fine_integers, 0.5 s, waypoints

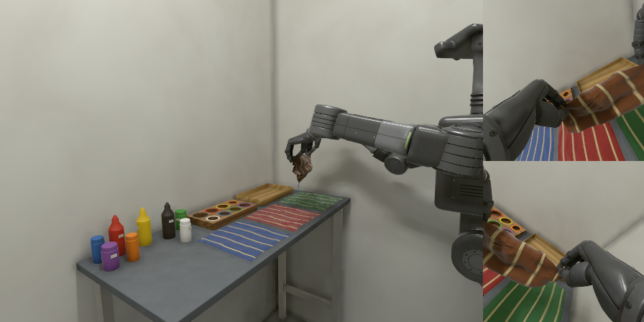R 683 -230 249, 22 15 -96, 94 22 25, 0, tips 15 48 121, 21 56 126, 4 53 124, -12 50 122, -28 52 109. L 638 -41 249, 26 -3 -97, -94 -22 -24, 0, tips 16 -46 121, 16 -59 126, 4 -54 123, -13 -51 122, -28 -53 110. Base. Camera -100 1028 448, 70 -70 -16, -71 -70 -3
68275,-23002,24897,18763,23878,3864,0,1522,4776,12143,2138,5560,12603,374,5349,12398,-1227,4991,12187,-2788,5174,10933,63799,-4149,24931,-23300,18685,-3353,0,1594,-4577,12140,1621,-5902,12584,385,-5378,12311,-1276,-5080,12190,-2761,-5279,10957,0,0,0

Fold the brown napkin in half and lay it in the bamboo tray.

68443,-22928,24795,18762,23888,3856,0,1939,7060,10895,1989,3603,11745,435,4743,12133,-1228,4985,12188,-2779,5170,10934,63970,-4073,24813,-23321,18683,-3337,28,1889,-6920,10855,1967,-3815,11773,447,-4860,12061,-1277,-5151,12191,-2754,-5276,10958,0,0,0
